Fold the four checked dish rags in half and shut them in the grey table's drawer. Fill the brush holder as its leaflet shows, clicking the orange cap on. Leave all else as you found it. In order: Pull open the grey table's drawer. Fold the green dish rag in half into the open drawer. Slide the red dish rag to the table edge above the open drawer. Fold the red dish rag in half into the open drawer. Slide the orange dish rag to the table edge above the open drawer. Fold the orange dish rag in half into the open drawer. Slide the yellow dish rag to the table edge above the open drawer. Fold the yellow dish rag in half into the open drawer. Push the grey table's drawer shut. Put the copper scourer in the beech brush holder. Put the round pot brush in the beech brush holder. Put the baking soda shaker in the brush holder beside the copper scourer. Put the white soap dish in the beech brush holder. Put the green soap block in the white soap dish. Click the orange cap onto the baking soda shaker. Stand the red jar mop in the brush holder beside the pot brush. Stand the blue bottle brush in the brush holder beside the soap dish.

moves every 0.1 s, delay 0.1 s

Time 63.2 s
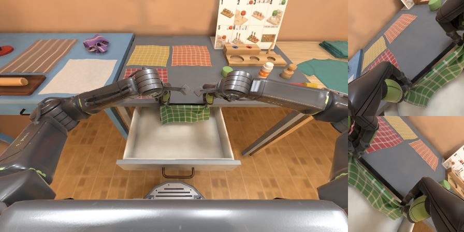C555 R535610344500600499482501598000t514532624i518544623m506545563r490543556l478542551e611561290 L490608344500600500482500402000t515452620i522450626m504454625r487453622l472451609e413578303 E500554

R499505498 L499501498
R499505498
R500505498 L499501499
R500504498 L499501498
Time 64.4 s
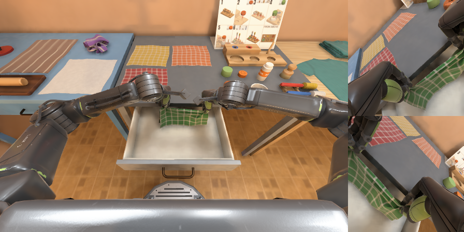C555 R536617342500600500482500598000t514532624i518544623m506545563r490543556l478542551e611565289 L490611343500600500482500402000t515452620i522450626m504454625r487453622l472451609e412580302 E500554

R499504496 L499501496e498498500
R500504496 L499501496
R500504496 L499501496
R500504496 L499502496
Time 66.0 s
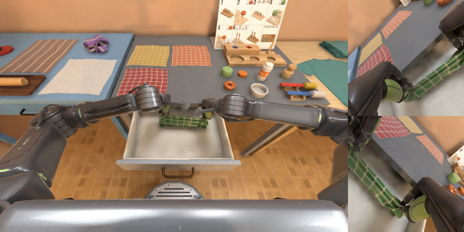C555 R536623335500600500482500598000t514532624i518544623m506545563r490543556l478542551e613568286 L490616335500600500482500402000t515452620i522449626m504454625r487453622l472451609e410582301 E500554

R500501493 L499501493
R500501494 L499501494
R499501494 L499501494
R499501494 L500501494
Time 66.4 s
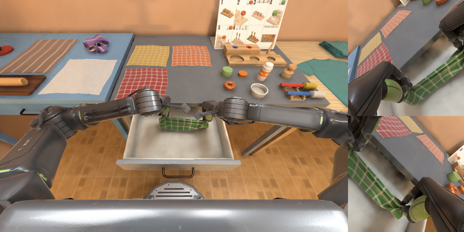C555 R536623333500600500482500598000t514532624i518544623m506545563r490543556l478542551e613568285 L490616333500600500482500402000t515452620i522449626m504454625r487453622l472451609e410583300 E500554

R499500494 L499502494
R500500494 L499502494
R500501494 L499502494
R500501494i509463471 L500502494
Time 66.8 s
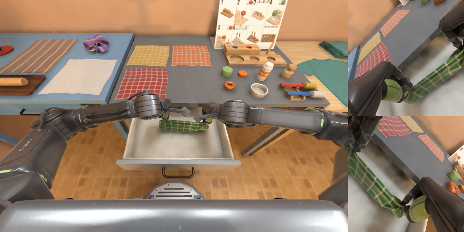C555 R536624331500600500482500598000t514531624i518544623m506545563r490543556l478542551e614569284 L490618331500600500482500402000t515452620i522450626m504454625r487453622l472451609e410584300 E500554

R500501495 L500502495
R500502495 L499502495
R500502495 L499503495
R500501495 L499503495
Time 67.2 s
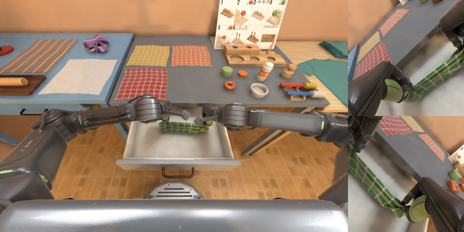C555 R536625329500600500482500598000t514532624i518544623m506545563r490543556l478542551e614569284 L490619329500600500482500402000t515452620i522450626m504454625r487453622l472451609e410585299 E500554

R500501495 L499503495
R499502494 L499503494
R499502494 L500503494
R500502495 L500503495
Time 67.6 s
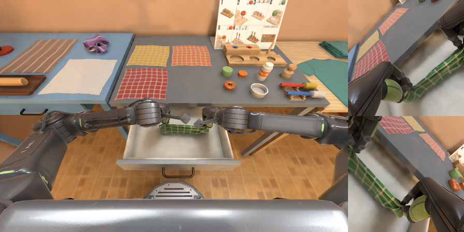C555 R535626327500600500482500598000t514532624i518544623m506545563r490543556l478542551e614570283 L490621327500600500482500402000t515452620i522450626m504454625r487453622l472451609e410586298 E500554

R500502495 L500503495
R499502495 L499503495
R499502495 L499503495
R500502495 L499503495
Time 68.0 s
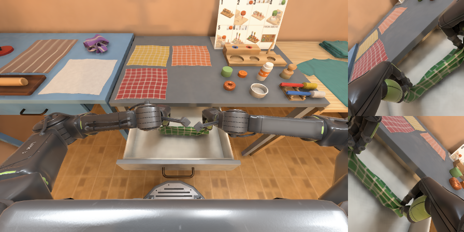C555 R535628325500600501482500598000t514532624i518544623m506545563r490543556l478542551e614571283 L490622325500600500482500402000t515452620i522450626m504454625r487453622l472451609e410588297 E500554

R500501495 L499503495
R500501495 L499503495
R499502495 L499503495
R499502495 L499503496
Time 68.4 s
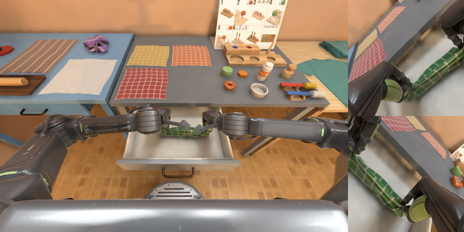C555 R536629323500600500482500598000t514532624i518544623m506545563r490543556l478542551e615572282 L490624323500600500482500402000t515452620i522450626m504454625r487453622l472451609e409589297 E500554

R499502495 L499503496
R500502496 L500504495
R500502496 L500504495e499499500
R500502495 L500503495e499499500
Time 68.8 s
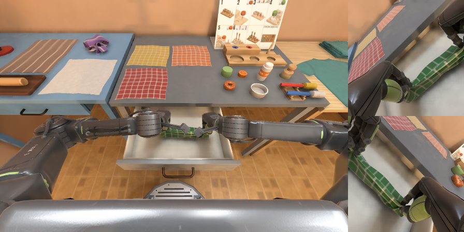C555 R536630322500600500482500598000t514532624i518544623m506545563r490543556l478542551e615573281 L490626322500600500482500402000t515452620i522450626m504454625r487453622l472451609e409590296 E500554

R500502495 L499503496
R500502495 L499504495
R499502495 L499503496
R499502495 L499503496
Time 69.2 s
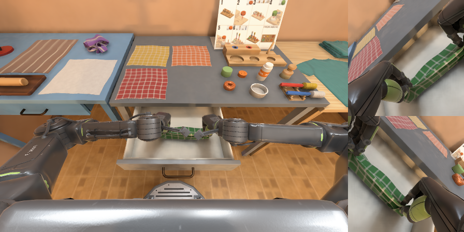C555 R536631320500600501482500598000t514532624i518544623m506545563r490543556l478542551e615573281 L490628320500600500482500402000t515452620i522450626m504454625r487453622l472451609e409591295 E500554

R500502495 L499504495
R500502496 L499504495
R500502496 L499503496
R500502496 L500503496
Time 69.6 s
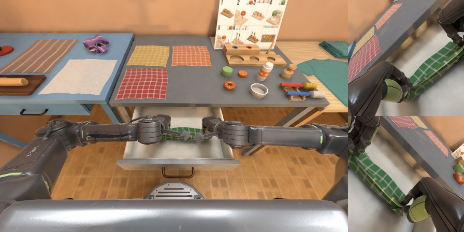C555 R536633318500600500482500598000t514532624i518544623m506545563r490543556l478542551e615574280 L490630318500600500482500402000t515452620i522450626m504454625r487453622l472451609e409592294 E500554

R500502496 L500504495
R499502495i509463471 L499504495
R499502495 L499503496
R500502495 L499503496
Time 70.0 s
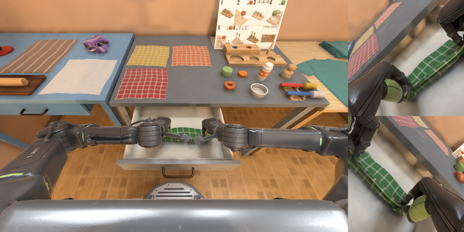C555 R535634317500600500482500598000t514532624i518544623m506545563r490543556l478542551e615575280 L490632317500600500482500402000t515452620i522450626m504454625r487453622l472451609e409593294 E500554

R500502495 L500504495
R500502496 L500504495
R500502496 L499503495
R500502495 L499503496
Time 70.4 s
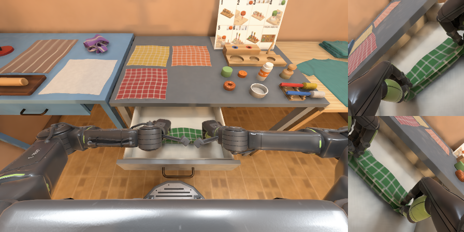C555 R536635315500600500482500598000t514532624i518544623m506545563r490543556l478542551e615576279 L490634315500600500482500402000t515452620i522450626m504454625r487453622l472451609e409594293 E500554

R499502495 L499504496
R499502496 L500504496
R500502496e500498501 L499504495
R500502496e501497501 L499504495
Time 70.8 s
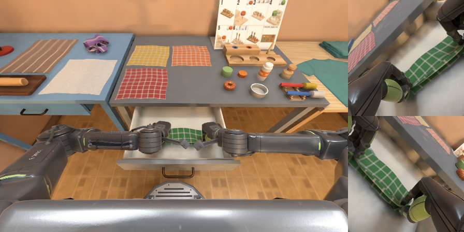C555 R535637314500600500482500598000t514532624i518544623m506545563r490543556l478542551e615577278 L490636314500600500482500402000t515452620i522450626m504454625r487453622l472451609e409595292 E500554

R500502496e500498501 L499503496
R500502495e500499500 L500503496
R500502495e500498501 L500504496
R499501496e501496503 L499504496
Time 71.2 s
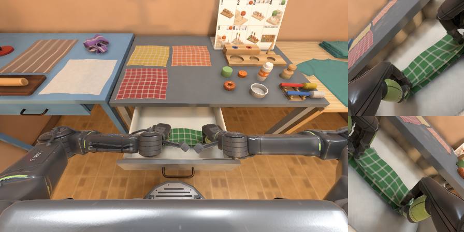C555 R537639309500600500481500598000t514532624i518544623m506545563r490543556l478542551e617577276 L491639309500600500483500401000t515452620i522450626m504454625r487453622l472451609e410597287 E500554

R498501497e498492508 L499504496
R498500498499500500500e497486512 L499504495
R500500499e497483512 L500504496
R501500499e498487508 L500502497
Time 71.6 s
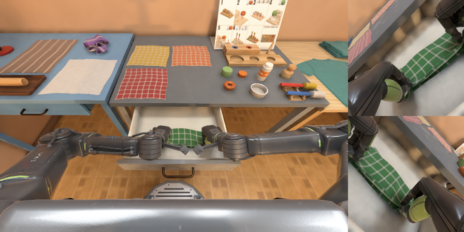C555 R535639311500600500482500598000t514532624i518544623m506545563r490543556l478542551e614573282 L490640311500600500482500402000t515452620i522450626m504454625r487453622l472451609e408598290 E500554

hold
hold
L499499499
hold
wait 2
